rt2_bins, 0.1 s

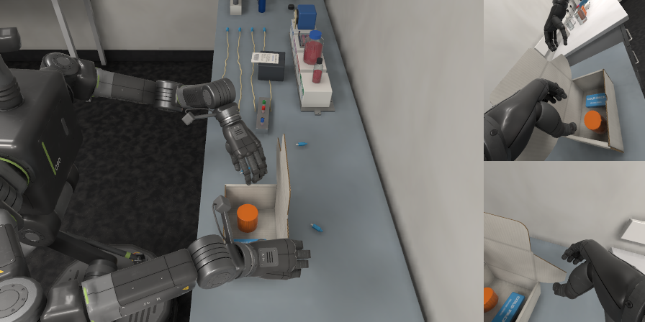R 624 -268 260, 16 50 -85, 99 -1 17, 55, tips 15 13 124, 21 83 126, 4 85 125, -13 87 122, -27 81 109. L 545 0 210, 16 -17 -97, -47 85 -23, 58, tips 15 -12 125, 21 -82 126, 4 -86 125, -12 -86 122, -28 -92 108. Base. Camera 547 -732 1018, -1 69 -72, 100 1 0

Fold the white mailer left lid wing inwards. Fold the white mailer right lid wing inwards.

0 132 126 125 133 126 123 160 128 130 128 128 125 128 128 125 128 128 124 128 128 128 128 128 142 137 114 136 151 152 128 126 128 128 131 128 128 131 128 128 132 128 128 131 128 128 128 128
